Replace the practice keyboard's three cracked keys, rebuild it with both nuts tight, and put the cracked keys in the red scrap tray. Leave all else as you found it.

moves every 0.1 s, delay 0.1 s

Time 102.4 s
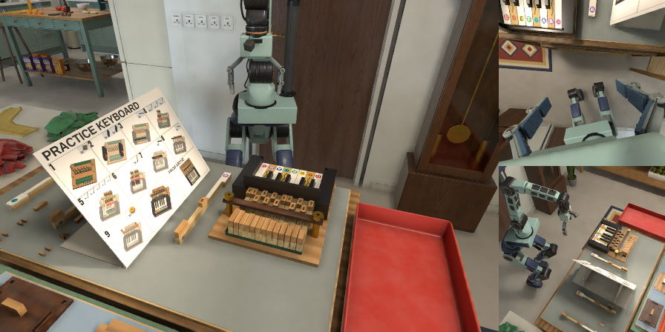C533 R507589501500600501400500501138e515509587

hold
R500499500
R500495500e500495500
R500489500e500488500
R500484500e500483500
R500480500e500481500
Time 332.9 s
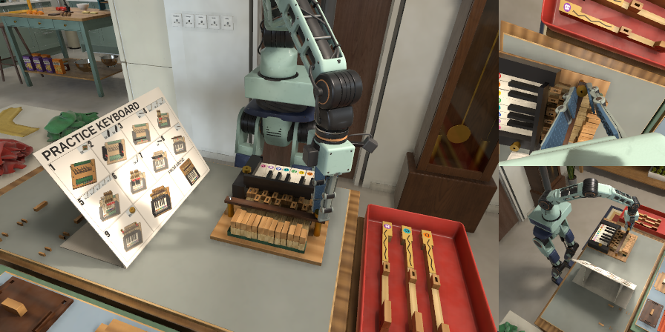C533 R542618389500600500505500400023e519500459

R500500501501547500500
R500500501501548500500
R500500501501548499500
R500501501501547499500
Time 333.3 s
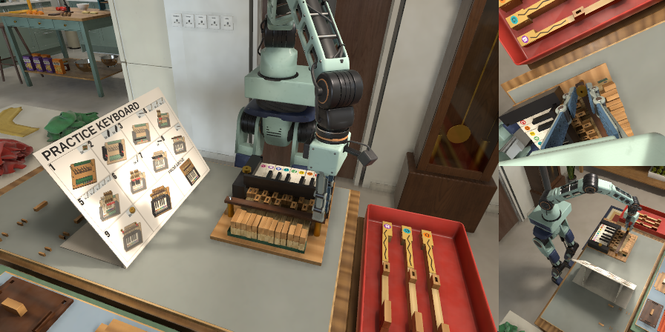C533 R542618389500600499438499422023e525498460

R500501501500546500500
R500501501500547500500
R500501501500547499500
R500501501500547499500
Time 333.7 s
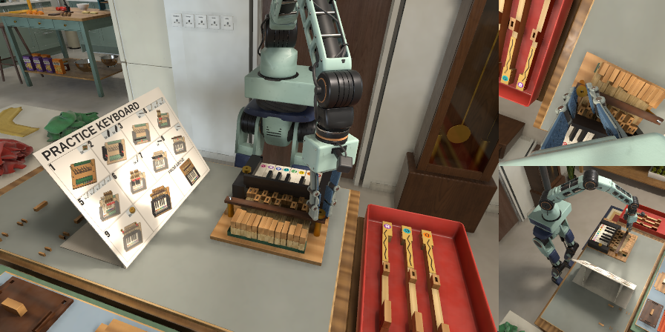C533 R542618389500600498402499481023e532496461

R500501501500547499500
R500501501500547499500
R500501501500547499500
R500500501500547499500
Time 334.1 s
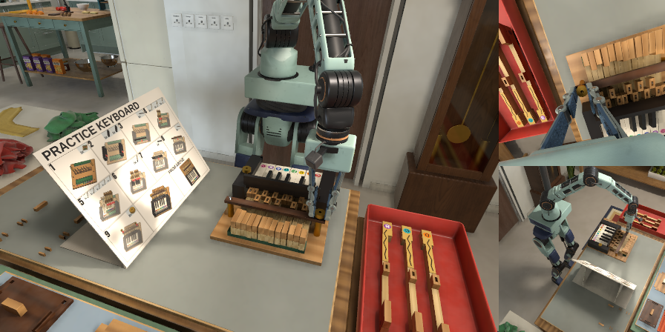C533 R542618389499600498409500542023e538496461

R500500501500547499500
R500500502500548500500
R500501501500547500500
R500501501500547500500
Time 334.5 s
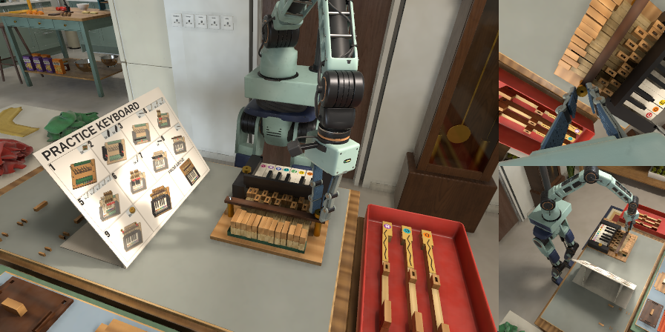C533 R542618389498600499459500591023e545497462

R500501501499547500500
R500501501499547499500
R500501501499547499500
R500501501499547500500
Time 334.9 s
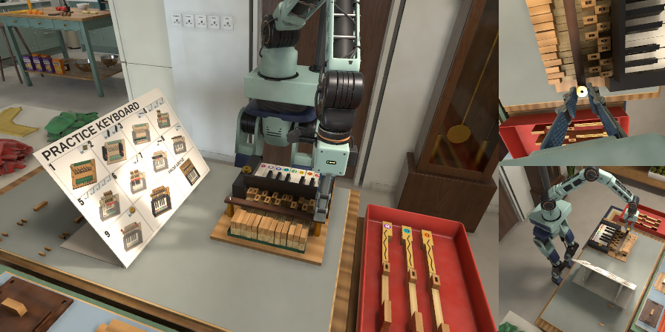C533 R542618389498600499537501593023e553500462

R500500501500536500500
R500500501500518500500
hold
hold
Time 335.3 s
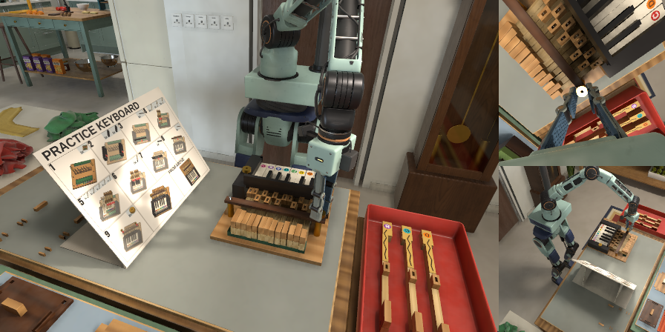C533 R543618389498600500566502575023e556501463

R500501501500499500514
R500501501500499500511
hold
hold
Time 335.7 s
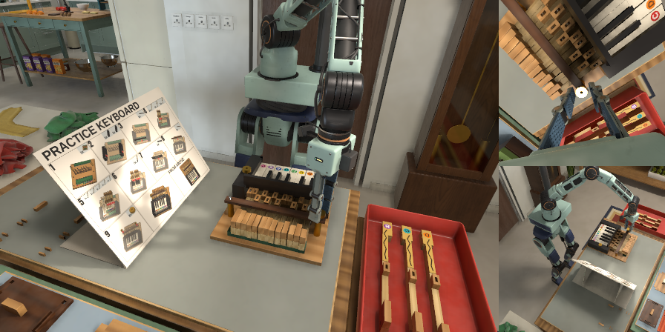C533 R543618390498600500566501576034e556501463

R500499500500496500500
R500499500500477500500
R500500500501456500500
R500500499501446500500
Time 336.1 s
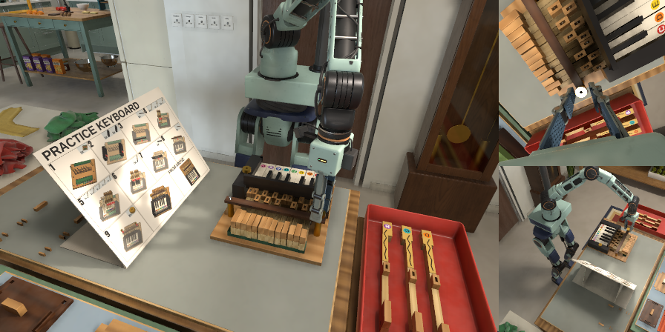C533 R543618390498600500546501589034e554500463

R500500499501444500500
R500500500501444500500
R500500500501444500500
R500499500500444500500
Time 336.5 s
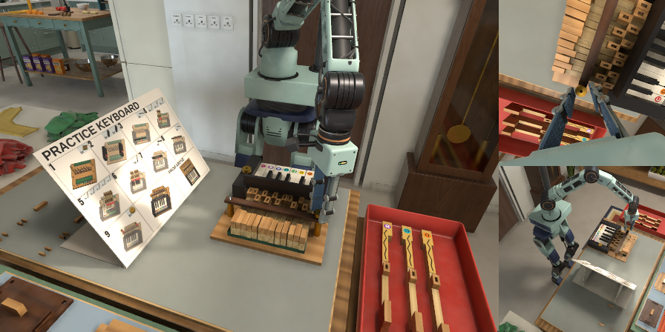C533 R542618390498600500464499593034e547498462

R500499500500444500500
R499500501501445501500
R500501500501444501500
R500500500501444500500
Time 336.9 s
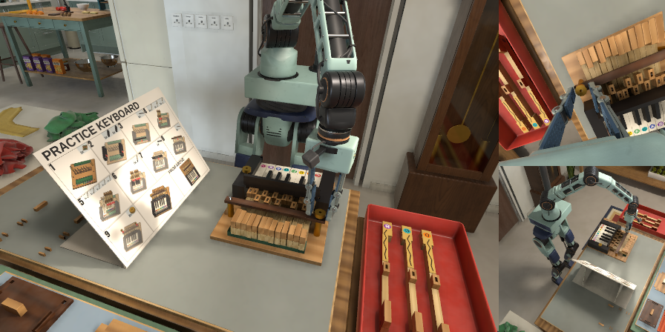C533 R542618390497600499403498524034e537497461

R500499500501445500500
R500500500501445500500
R500501500501445501500
R500500500501445501500
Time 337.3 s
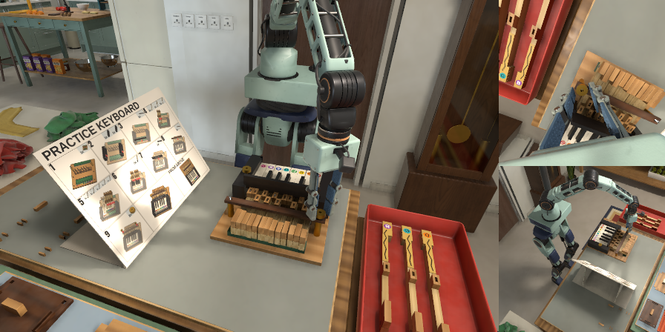C533 R542618390498600500412498453034e531497460

R500500500501444500500
R500500500501445500500
R500500500501445500500
R500500500501444500500
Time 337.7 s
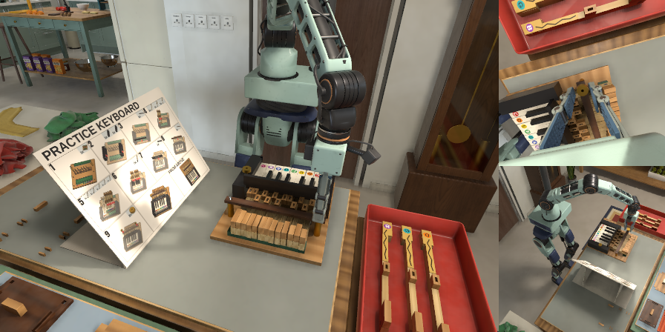C533 R542618390498600500488500401034e522499459

R500500500500445500500
R500500500500445500500
R500500501501444501500
R500500500501445501500
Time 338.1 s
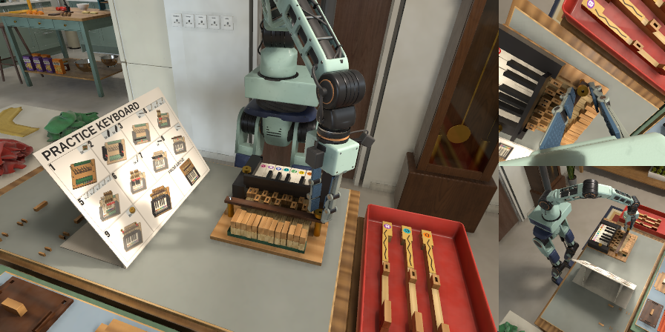C533 R542618390498600500557501418034e516501459

R500500500500444500500
R499500500500445500500
R500501501501448501500
R500500500501467500500
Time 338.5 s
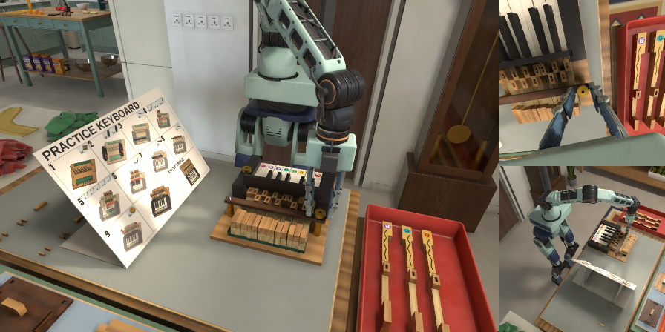C533 R542618390497600500600503497034e509505458

R500500500500489500500
hold
hold
R501500499500500500477
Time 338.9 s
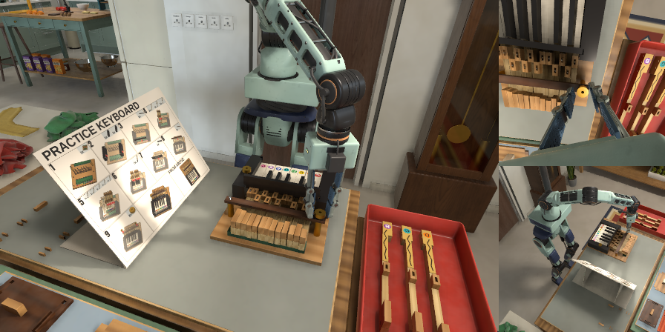C533 R542618390497600500600503507034e508506458

R501500499500504500500
R501500499500524499500
R500500499499545499500
R500500499499555500500
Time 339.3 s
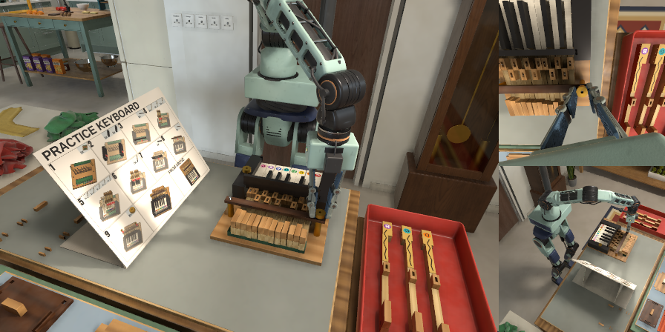C533 R542619390498600500596502473023e510504458

R500500499499556500500
R500500500499556500500
R499500500499556500500
R499500500499555500500
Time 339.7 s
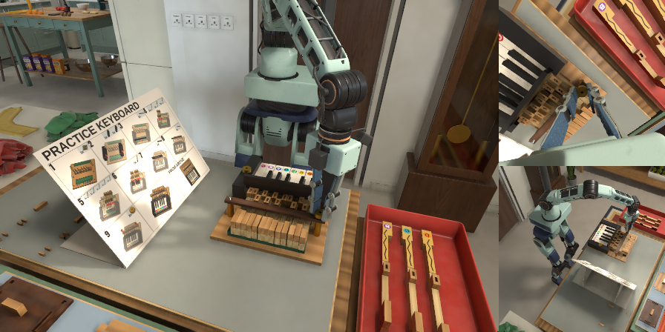C533 R543618390498600500543501410023e518501459

R499500500499555500500
R499500501499557500500
R499500501499557500500
R499500501499555500500
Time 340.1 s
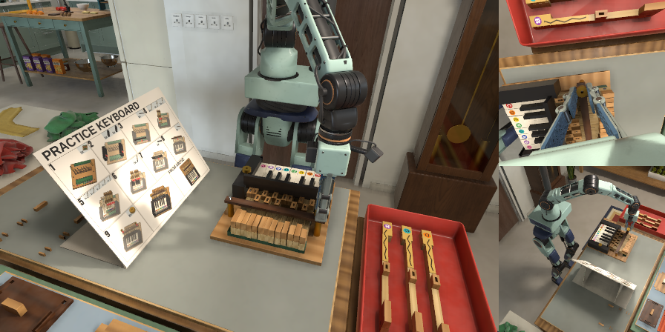C533 R543618389498600500461499408023e525499459

R499500502499555500500
R499500502499556500500
R499500502500556500500
R500500503500556500500
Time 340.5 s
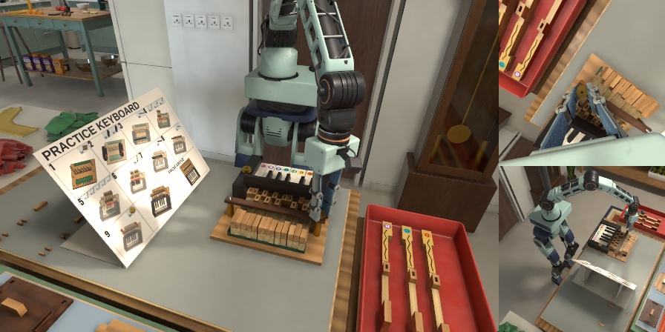C533 R543618389498600500406498467023e532498460

R500500503500556500500
R500500503500557500500
R501500503500556500500
R501500503499555500500
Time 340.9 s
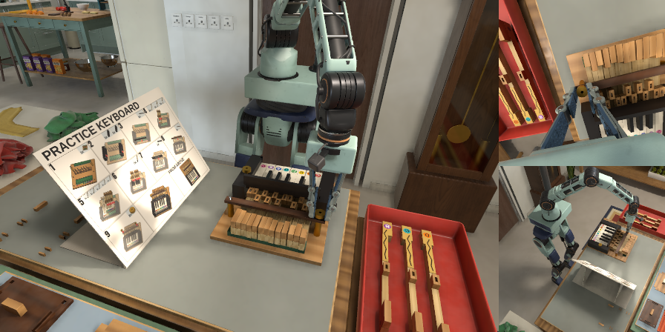C533 R542618389498600500413498549023e540498461

R501500503499556500500
R501500502499556499500
R502500502499555499500
R502500502499556499500
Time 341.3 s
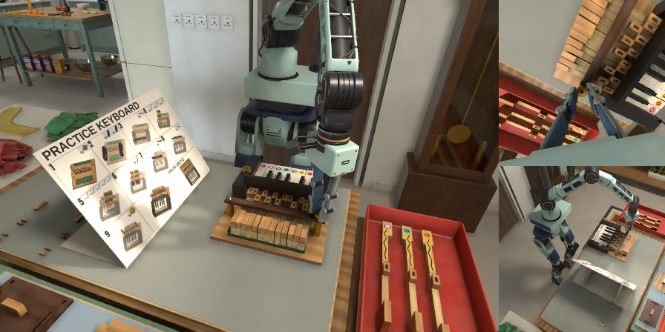C533 R542618389498600500469499595023e546498461

R502500501499556500500
R502500501499556500500
R502500501499552500514
R502499500499533500511
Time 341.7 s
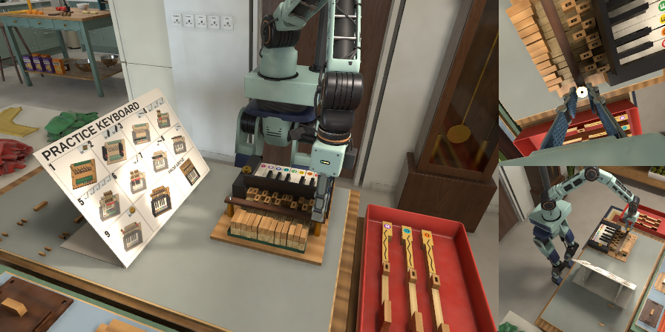C533 R542618389498600501550501586023e553500462

hold
hold
R499501501500496500500
R500501501500476500500
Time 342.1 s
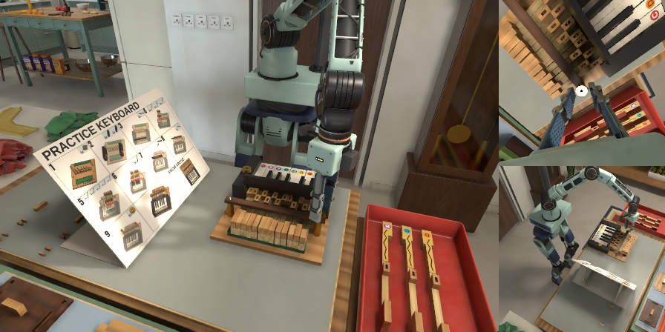C533 R543618389498600500564501577034e555501463

R500501500500455500500
R500500500501446501500
R500499500501444501500
R500500500501444500500
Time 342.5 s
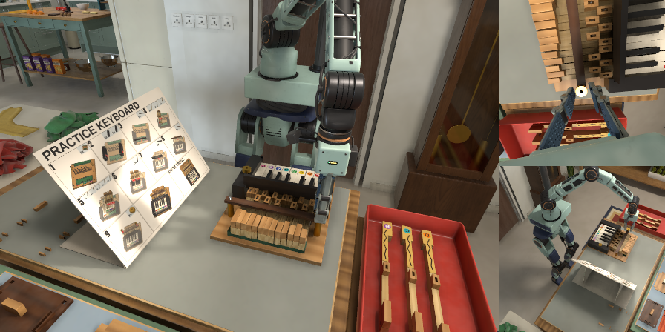C533 R543618389497600500506500600034e551499462

R499500500501444500500
R500500500501443500500
R501500500501444500500
R500500500501444500500
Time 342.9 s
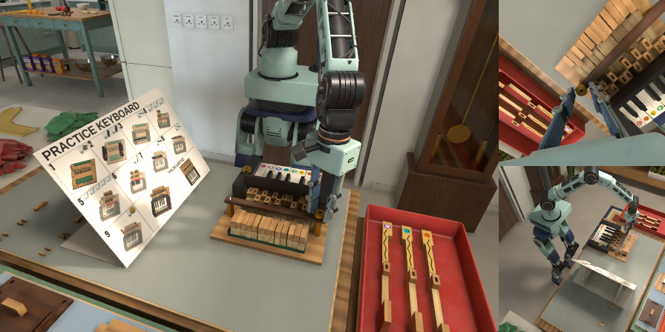C533 R543618390498600500429499570034e543497461

R500500500501444500500
R500500500501445500500
R500500500501445501500
R500500500501445501500
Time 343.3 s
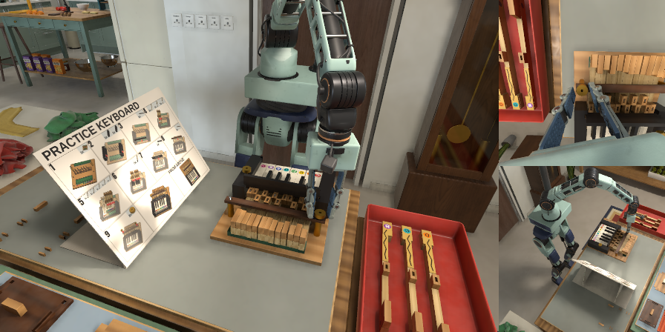C533 R543618390498600500402498482034e534497460

R500500500501445500500
R500500500501444500500
R500500500501444500500
R500500500501444500500
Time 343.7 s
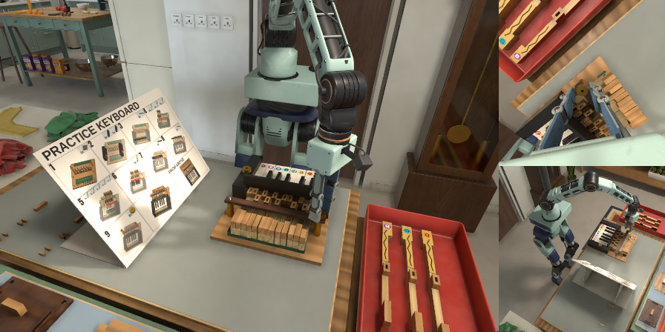C533 R543618390498600500448499415034e526498459

R500500500500444500500
R500501500500444500500
R500501500501444501500
R500500500501444501500
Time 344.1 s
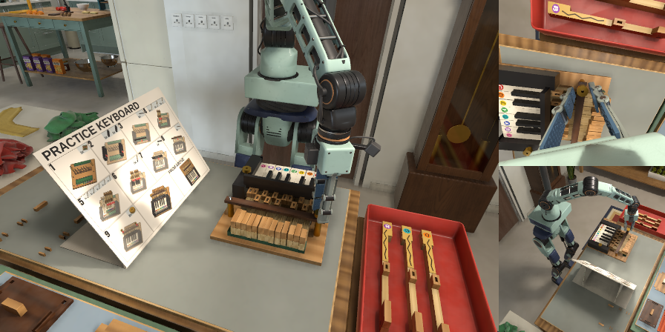C533 R542619390498600500519500402034e520500459

R500500500501444500500
R499500501501445500500
R500500500500445500500
R501500500500444500500
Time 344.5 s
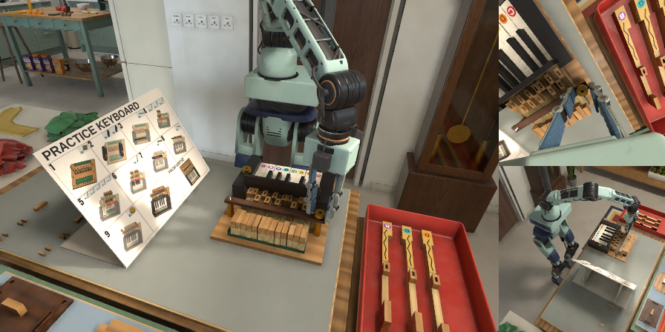C533 R542619390498600500591502458034e512504458

R500500500501447501500
R499500500500467501500
R500501500500489500500
hold
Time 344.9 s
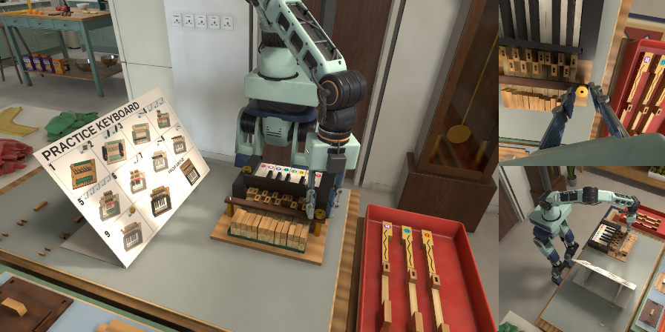C533 R542619390497600500600503508034e508506458

hold
R500500500500501500477
hold
hold
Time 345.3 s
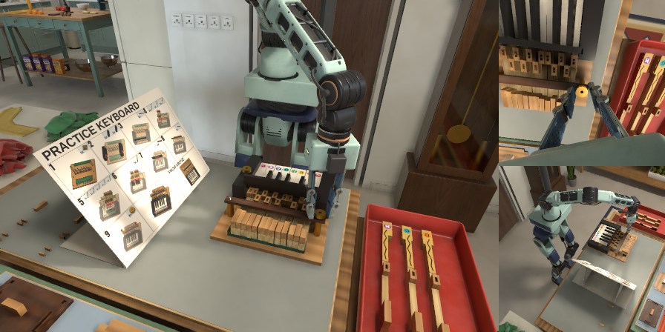C533 R542619390498600500600502507028e508506458

hold
hold
hold
R500500500500504500500
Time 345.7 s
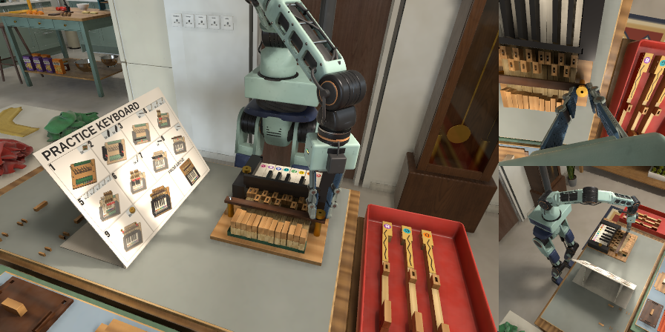C533 R542619390498600500600502507024e508506458

R500500500500523499500
R500500500499544499500
R500500500499554500500
R500500500500555500500
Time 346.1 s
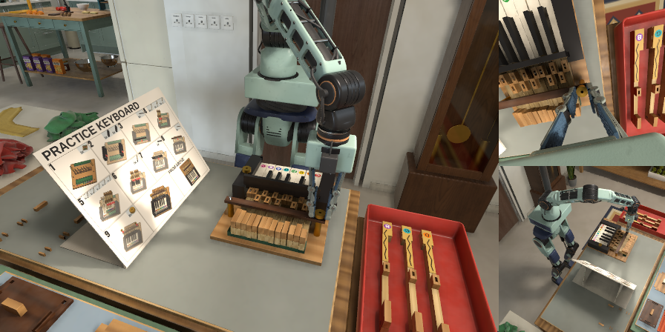C533 R542619390498600500589502454024e512504458

R500500500500556500500
R500500500499557500500
R500500500499557500500
R500500500499556500500
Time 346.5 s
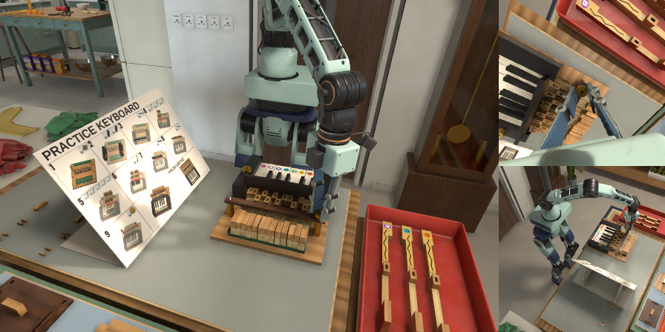C533 R543619389498600500524501403024e519501459

R500500500499556500500
R500499501499555500500
R500499501499555500500
R500499501499556500500
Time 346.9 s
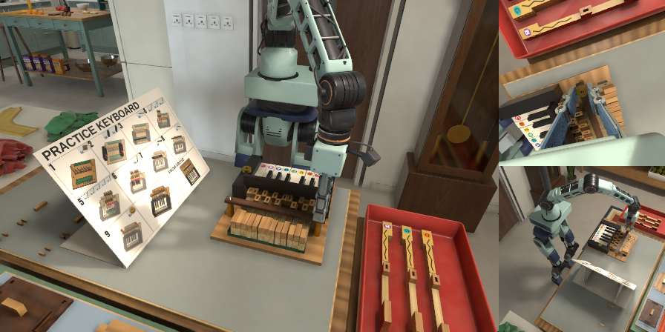C533 R543619389498600500452499412024e525499459

R500499501500556500500
R500499501500556500500
R500499501499555500500
R501499501499556500500
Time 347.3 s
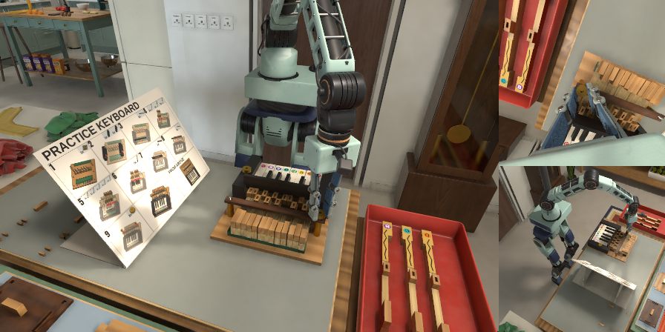C533 R542619389498600500403498477023e532498460

R501499501499556500500
R501499501499556500500
R500499501499556500500
R500499501499555499500
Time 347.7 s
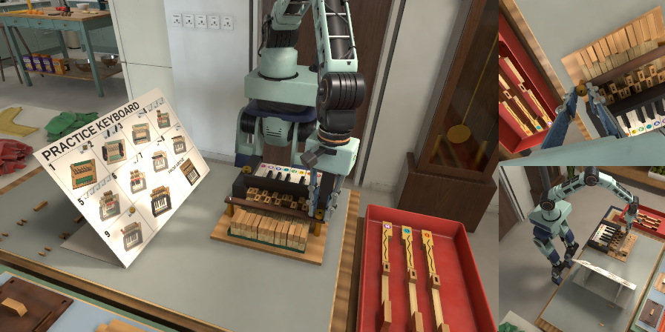C533 R542618389498600500425498566023e542498461

R500499501499557499500
R501499501499556500500
R501499501499556500500
R500499500499555500500
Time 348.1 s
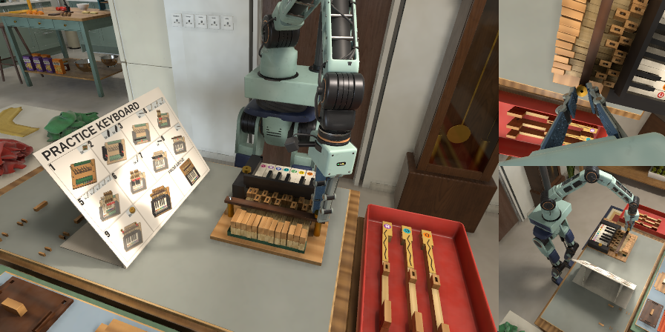C533 R543618389498600500500500600023e549499462

R500499500499556500500
R500499500499553500514
R500499500499532501511
R500500500499511501500
